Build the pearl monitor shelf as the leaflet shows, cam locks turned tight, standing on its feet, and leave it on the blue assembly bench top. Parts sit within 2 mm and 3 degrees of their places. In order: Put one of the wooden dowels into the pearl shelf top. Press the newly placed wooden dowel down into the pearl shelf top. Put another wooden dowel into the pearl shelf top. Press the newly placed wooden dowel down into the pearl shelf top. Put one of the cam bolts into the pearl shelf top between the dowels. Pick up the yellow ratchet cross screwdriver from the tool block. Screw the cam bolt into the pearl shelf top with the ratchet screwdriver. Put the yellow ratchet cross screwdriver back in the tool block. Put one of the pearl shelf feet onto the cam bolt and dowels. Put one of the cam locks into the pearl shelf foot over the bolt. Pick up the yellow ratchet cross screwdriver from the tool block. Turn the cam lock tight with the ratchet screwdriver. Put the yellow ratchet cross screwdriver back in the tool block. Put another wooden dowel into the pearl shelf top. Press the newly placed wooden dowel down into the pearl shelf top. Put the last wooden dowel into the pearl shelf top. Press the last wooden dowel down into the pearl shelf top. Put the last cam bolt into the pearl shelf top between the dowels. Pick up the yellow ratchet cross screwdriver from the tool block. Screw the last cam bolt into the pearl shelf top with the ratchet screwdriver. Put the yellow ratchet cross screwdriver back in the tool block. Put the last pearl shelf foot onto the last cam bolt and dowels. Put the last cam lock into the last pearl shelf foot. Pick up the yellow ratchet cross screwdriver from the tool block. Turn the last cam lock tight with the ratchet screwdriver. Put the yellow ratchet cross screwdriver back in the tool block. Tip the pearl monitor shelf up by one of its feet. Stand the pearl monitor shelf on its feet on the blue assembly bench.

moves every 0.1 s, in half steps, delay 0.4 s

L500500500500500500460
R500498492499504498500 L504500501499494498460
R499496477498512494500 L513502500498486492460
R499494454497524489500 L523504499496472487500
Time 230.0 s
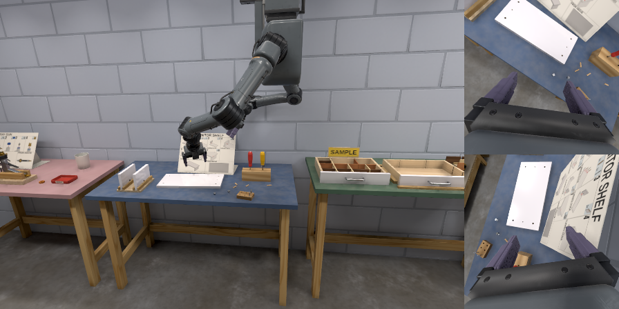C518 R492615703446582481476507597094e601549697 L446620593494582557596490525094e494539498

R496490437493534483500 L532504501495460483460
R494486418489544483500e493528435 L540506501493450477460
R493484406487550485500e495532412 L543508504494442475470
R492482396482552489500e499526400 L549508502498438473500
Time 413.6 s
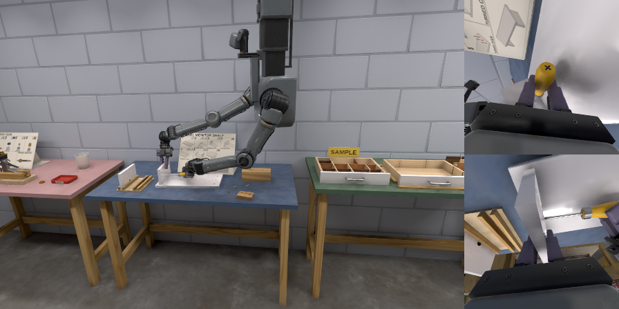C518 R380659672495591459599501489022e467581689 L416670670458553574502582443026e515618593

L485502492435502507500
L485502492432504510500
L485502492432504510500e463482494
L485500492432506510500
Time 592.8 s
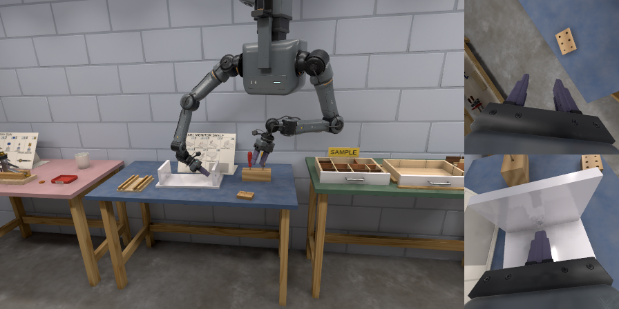C518 R456670663576564491488501401000e433551674 L529622582463593498579532553050e633577606

L536528621539514505500e460478556
L537526623543514506500e508502493
L538524620545516505500e551518441
L540524613545516505500e565522418
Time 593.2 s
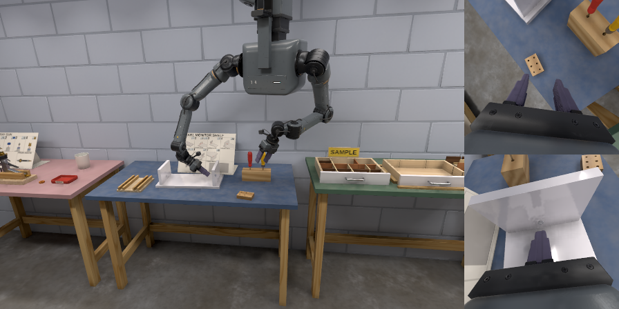C518 R456670664576564491488501401000e433551674 L537629608462589525583521551050e629568636

L538522607545514505500e555520419
L532518593540512507500e535518429
L524514566529510506500e521514444
L515510537518506503500e509510462
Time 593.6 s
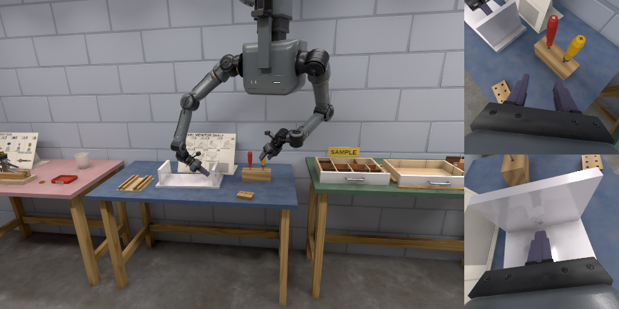C518 R456670663576564491488500401000e433551674 L545634635462574556588509547050e631566638

L508506514508502500500e504506478
hold
L499500498500500500500
hold
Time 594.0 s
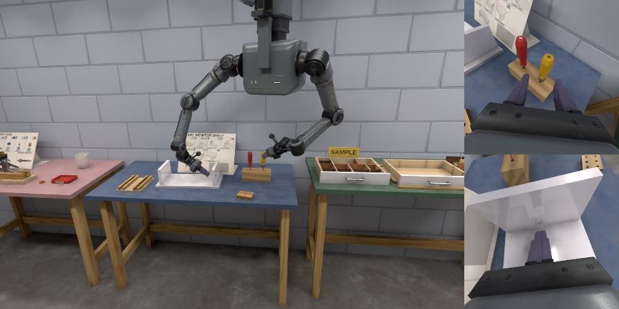C518 R456670663576564491488501401000e433551674 L552637654465555576591501541050e639570624

hold
hold
L499502498
hold
hold
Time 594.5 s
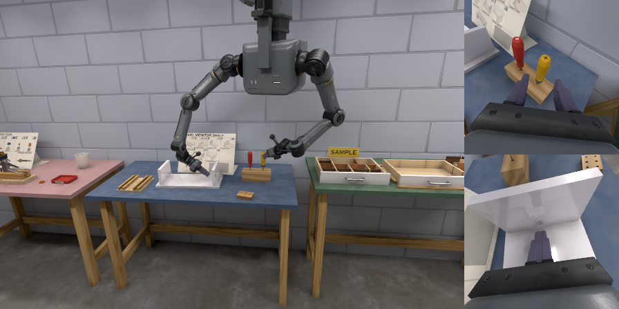C518 R456670663576564491488500401000e433551674 L552637654465553577591500541050e640570621

hold
L496508514
L490516528498502499500
L483524543
L481532547
L482530545
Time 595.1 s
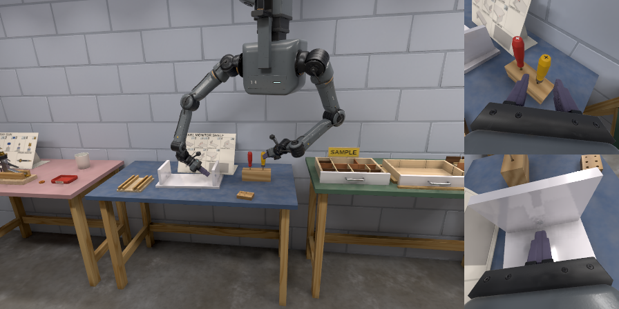C518 R456670663576564491488500401000e433551674 L552637654466553577591500541050e640570621

L486526536
L489518526
L493512517
L496506507
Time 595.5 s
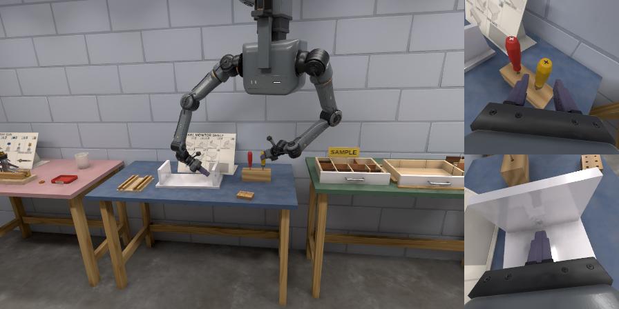C518 R456670663576564491488501401000e433551674 L549643663467554577592500540050e636571625

hold
L500500500
L500500500500500500460
L500500500500500500460
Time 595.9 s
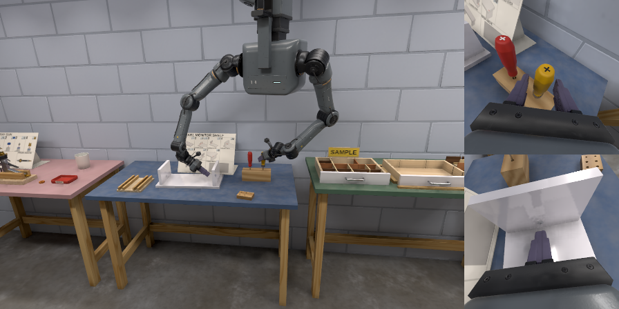C518 R456670663576564491488501401000e433551674 L546647669467554577592500540050e633571627

L500500500500500500460
hold
L500500500500500500465
hold
hold
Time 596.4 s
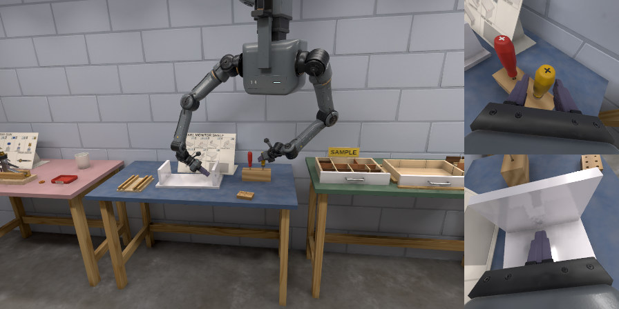C518 R456670663576564491488500401000e433551674 L546647669466554577592500540042e633571627

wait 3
R500480500 L500480500
R500456500 L500456500
R499428502 L499436502
R499410496498500501500e462412555 L499424498498498501500
R495406470493496504500 L499428477489496499500
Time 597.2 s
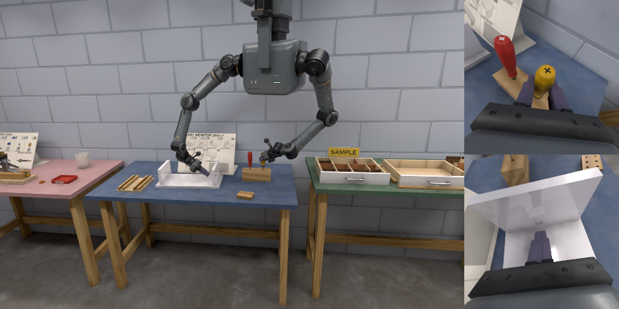C518 R456670663576564491488500401000e433551674 L546647669466554577592500540030e633571627

R492412438486494508500 L500442446479492494500
R491426413481492514500 L502466410470486490500
R488438403478488517500 L502486387461482489500
R488442397475488516500 L502494374459480487500
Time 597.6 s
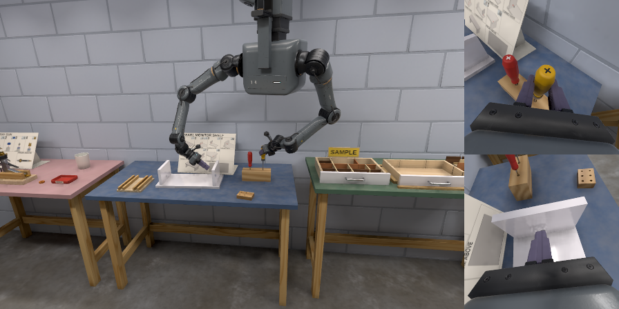C518 R456655663576565491488500401000e426536685 L546634669466555576592501540030e637568630

R485444394475490516500 L503494372461480489500
R485446394476492518500 L503492372462480491500
R487448393476492518500 L503490372464480490500
R487448395476492518500 L503490372466478491500
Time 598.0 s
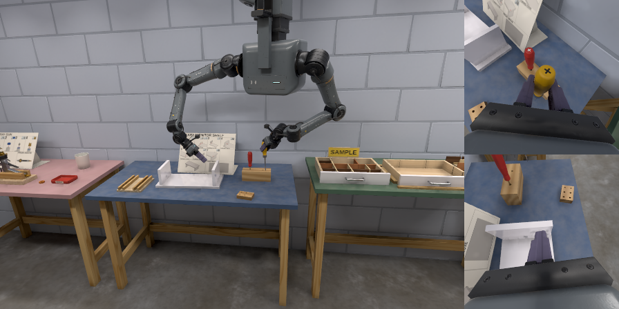C518 R454638646569571487496486401000e423522691 L546626651464572559587505548030e645564630

R487446393479494519500 L503488370467478493500
R486446391479494519500 L505488369469480495500
R487446393478496517500e489496470 L505488369471480494500
R486446396478496517500e491498469 L503488372474480495500e507512412
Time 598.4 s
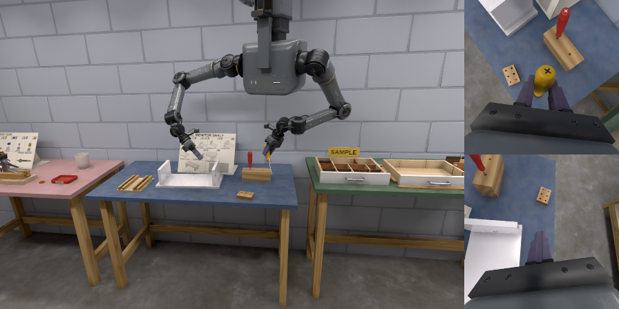C518 R450626622560577478506468405000e421518690 L547624623464588530580513559030e650562626

R485444394477496520500 L505486371476480497500e498508438
R487446395479498519500 L506486373478480496500e486512473
R487444393479500519500 L504486375480482496500e474518497
R487442393479500519500 L503484376482482497500e459526516
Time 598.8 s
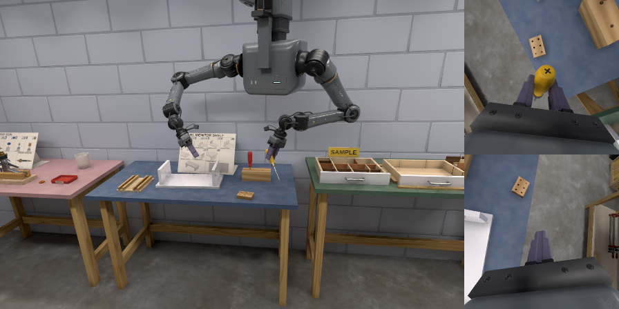C518 R447614599550580467516455412000e419518685 L547621595465594503571524567030e655564608

R487442395479500519500 L504482375483482499500e448532522
R486440396478500517500 L505484377485482498500e434536522
R488442403480502516500 L505486386489484497500e429534509
R492462440487502512500 L504490430493490498500e459518496
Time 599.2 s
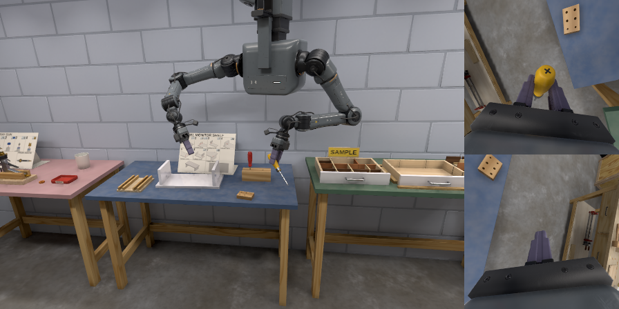C518 R444602575539580455525444421000e418519677 L548618568469593483561534572030e652567603

L503496476
hold
hold
R493472454490502507500 L501492448496494499500
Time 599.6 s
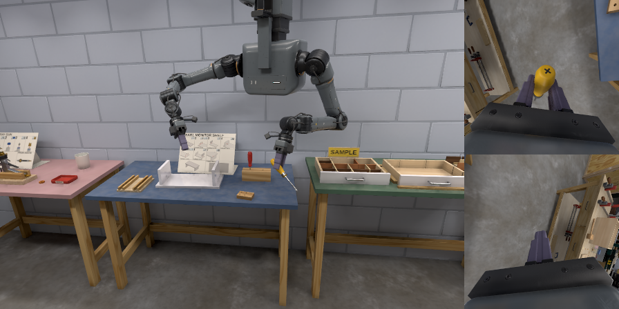C518 R441589552528577442533436431000e417521666 L549615541473591469552540575030e637575609

R488444412479504515500 L504486396494486500500
R487430393476506518500 L503482376496482499500
R487430400479506519500 L505484384497482497500
R489426401479508519500 L507484389497486497500
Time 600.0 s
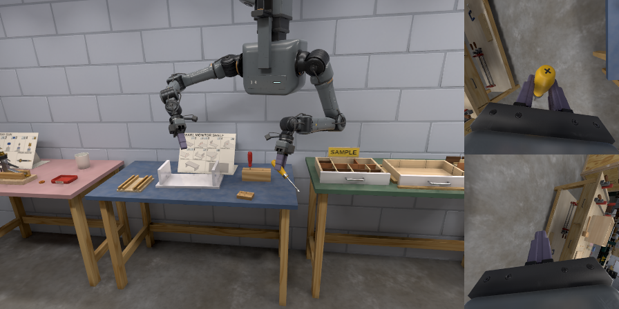C518 R441587550526576441534435432000e417521665 L549614538474591468551541575030e636576607

R490422403476510518500e506490442 L508486400498488499500
R490420409476512518500 L503490428499490498500
R488418412476512518500 L503494453499492498500
R491414415475514516500 L503496476
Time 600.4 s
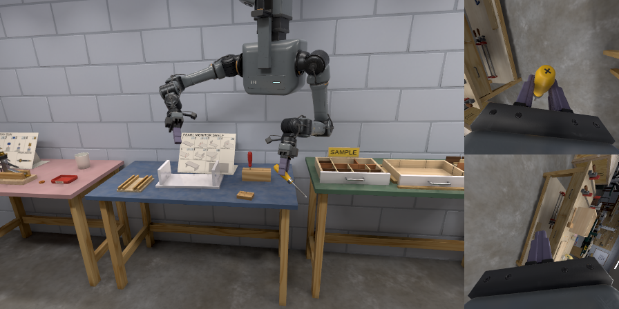C518 R438574529515568428540430441000e417522653 L550612514480590462543543580030e617582602

R489408422475516516500
R489400428475518514500e514482448
R491394436474520512500
R492390446474522510500
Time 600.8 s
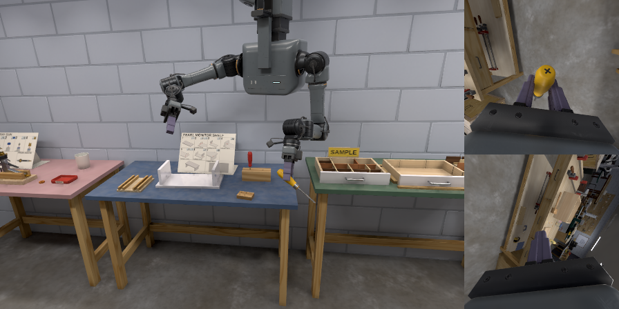C518 R435556508500555417546426451000e419521640 L551609497484590460537543582030e609583590

R496386457475524507500e515480458
R496382472476526505500e513470461
R498380486480524502500e512468465
R500380500482522497500e514474469
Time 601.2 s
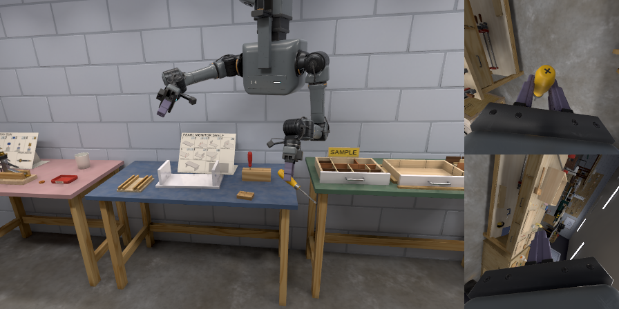C518 R433534492483538409548423459000e422518628 L551609496484590460537543582030e609583590

R503380510484522494500e512472471
R508384519485520492500e521490466
R507384525488518489500e529512458
R510392533492516486500e539516451
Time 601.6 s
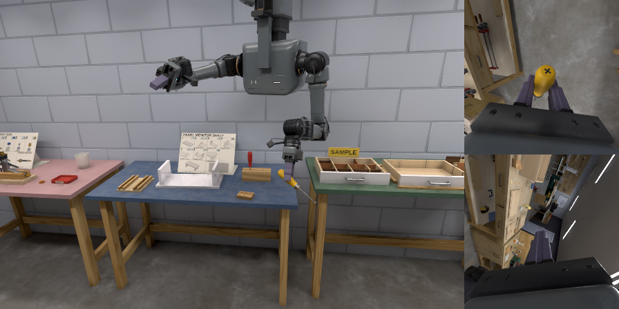C518 R432508485465521409544418464000e425512620 L551609496484590460537543582030e609583590

R513392538493514483500e547514442
R516404541494512481500e560514436
R516416541496510480500 L500500500
R514440531498506486500
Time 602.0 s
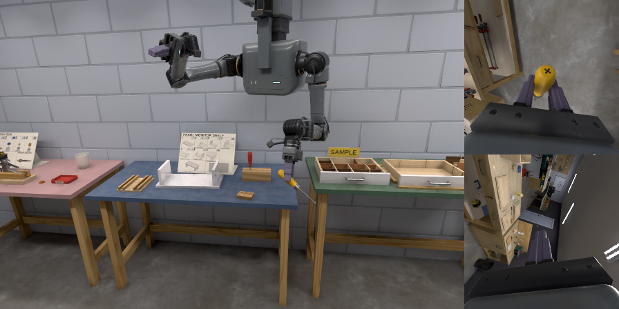C518 R433482489453514413533411467000e430511612 L551609496484590460537543582030e608583590

R511460522500504492500
R505480511499502496500
R503494503499502498500
R500500500
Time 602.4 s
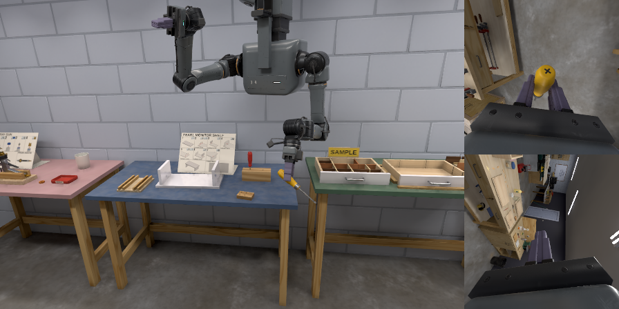C518 R436460498447517417517406469000e442513598 L551609496484590460537543582030e609583590

hold
hold
hold
B500500499
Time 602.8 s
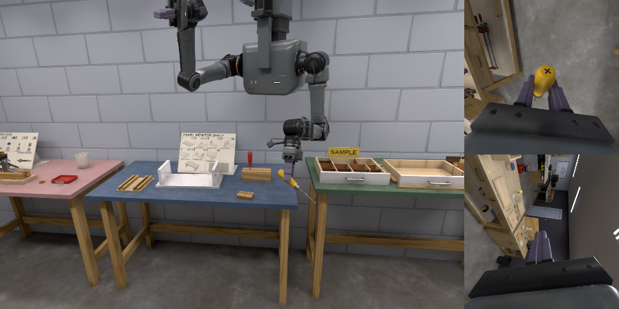C518 R438455501447519418513406470000e447512594 L551609496484590460537543582030e609583590

B501501495
B501503490
B501505484
B501506479
B501507473
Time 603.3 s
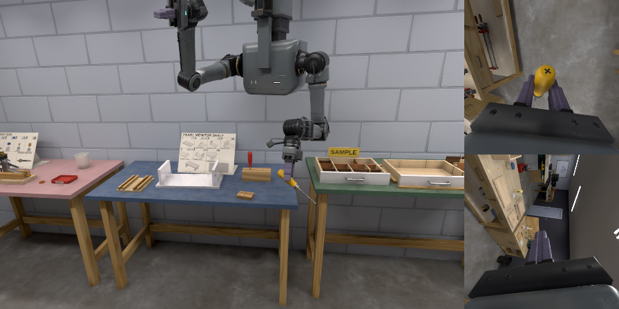C518 R438455501446519418513406470000e447512594 L551609496484590460537543582030e609583590

B501508468
B501509463
B502511459
B503512454
